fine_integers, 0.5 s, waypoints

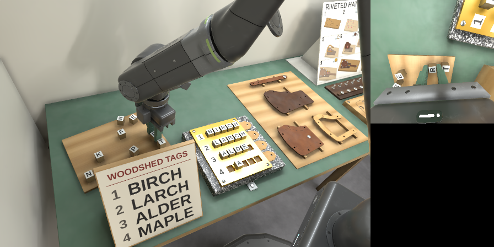R 603 71 32, 0 0 -100, -99 16 0, 22. Base. Camera 300 381 554, 37 -57 -74, -76 -64 10
60261,7077,3195,-20407,23875,-17,2176,0,0,0

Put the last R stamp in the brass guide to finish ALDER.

60202,7020,3225,-20519,23794,-12,0,-6,-3,0
